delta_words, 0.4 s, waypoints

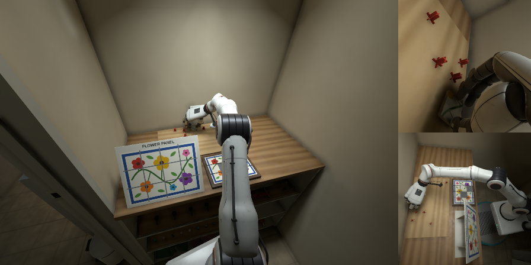R -40 620 862, -8 89 44, -100 -9 -1, 29, tips 21 41 176, 34 92 178, 9 91 177, -14 58 86, -30 57 78. Base. Camera 1517, 0 62 78, 100 0 0

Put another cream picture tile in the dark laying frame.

R right 2 near 4 cw 1 close 15t501505499i500497499m500499500r499502499l500501499
